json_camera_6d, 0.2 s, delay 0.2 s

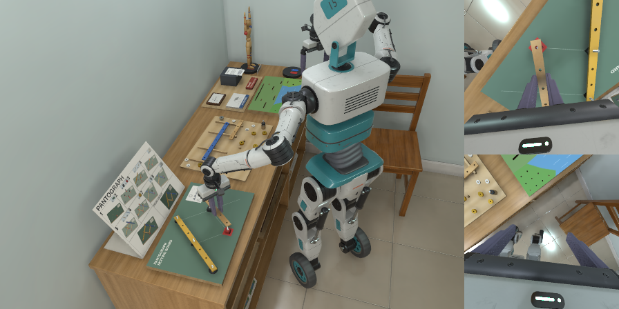R 423 -439 1989, 8 75 66, 88 -36 31, 128. L -62 239 1644, 8 75 66, -83 41 -37, 21. Base. Camera 1344, -8 -75 -66
{"right": {"position": [0.423, -0.439, 1.989], "rotation": [-0.466, -0.556, 0.688, 0.881, -0.360, 0.306], "gripper": 0.128}, "left": {"position": [-0.062, 0.239, 1.644], "rotation": [0.549, 0.519, -0.655, -0.832, 0.412, -0.371], "gripper": 0.021}, "base": [0.000, 0.000, 0.000]}

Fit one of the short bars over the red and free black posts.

{"right": {"position": [0.423, -0.439, 1.989], "rotation": [-0.466, -0.556, 0.688, 0.881, -0.360, 0.306], "gripper": 0.128}, "left": {"position": [-0.063, 0.241, 1.646], "rotation": [0.548, 0.519, -0.656, -0.833, 0.410, -0.371], "gripper": 0.015}, "base": [0.000, 0.000, 0.000]}
